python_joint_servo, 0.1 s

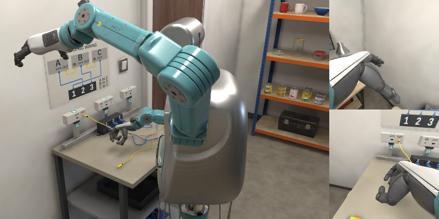R joints -20 28 8 122 23 -49 59, 402 -319 79, 35 49 -80, 80 -60 -2, 11, tips 17 29 107, 18 65 107, 6 43 74. L joints 8 133 32 110 116 -47 95, 450 221 649, 41 -65 -64, -85 -52 -1, 96, tips 15 12 123, 21 -106 124, 4 -106 125. Torso joints 388. Base. Camera 56 1023 860, 7 -92 -39, -100 -8 2
right.servo_j([-0.345, 0.484, 0.148, 2.126, 0.405, -0.853, 1.038])
right.gripper.move(0.011)
right.move_thumb(0.017, 0.029, 0.107)
right.move_index(0.018, 0.065, 0.107)
right.move_middle(0.006, 0.043, 0.074)
left.servo_j([0.146, 2.317, 0.566, 1.927, 2.022, -0.823, 1.661])
left.gripper.move(0.096)
left.move_thumb(0.015, 0.012, 0.123)
left.move_index(0.021, -0.106, 0.124)
left.move_middle(0.004, -0.106, 0.125)
torso.move(0.388)
base.move(0.000, 0.000, 0.000)

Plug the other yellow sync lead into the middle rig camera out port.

right.servo_j([-0.440, 0.554, 0.101, 2.108, 0.475, -0.683, 0.926])
left.servo_j([0.146, 2.317, 0.565, 1.928, 2.020, -0.822, 1.663])
